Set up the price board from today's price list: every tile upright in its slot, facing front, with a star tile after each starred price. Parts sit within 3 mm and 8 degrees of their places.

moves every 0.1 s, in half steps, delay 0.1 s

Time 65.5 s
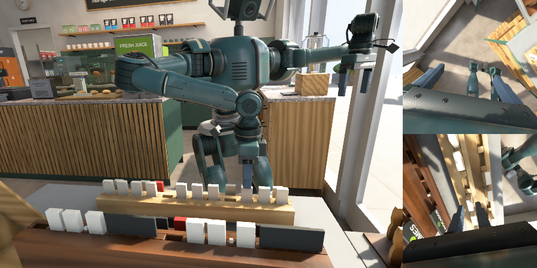C517 R527577376500600500516500599026e456502390 L630529434501600499409500459110e671492495

R500532500
R500526500
R500518500500500500474
hold
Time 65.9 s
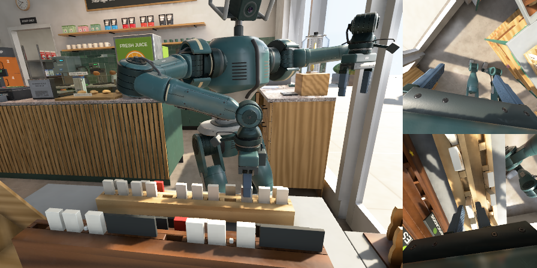C517 R527584376499600500516500599026e457505390 L630529434501600499409500459110e671492495

R500502500
hold
hold
hold
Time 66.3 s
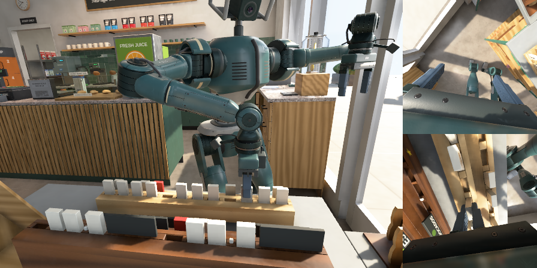C517 R527585376499600500516500599011e457506390 L630529434501600499409500459110e671492495

hold
R500478500
R497454493
R483438469
R468436441
R457444421
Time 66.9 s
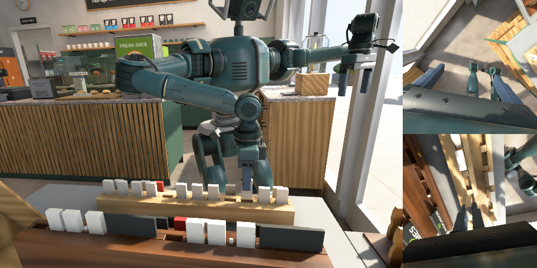C517 R526577373499600500516500599011e455502390 L630529434501600499409500459110e671492495

R453454414
R451460412
R449464409
R451470410
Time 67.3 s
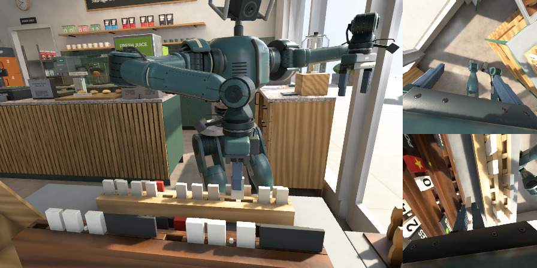C517 R515565353500600501516499599011e452498392 L630529434501600499409500459110e671492495

R455476415e515490493
R464490433e515494493
R476502457498500499500e512498494
R488506479
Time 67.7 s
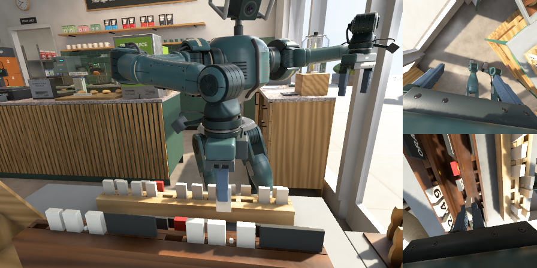C517 R508561338500600501516499599011e454497391 L630529434501600499409500459110e671491495

R496502492
hold
hold
R500520503
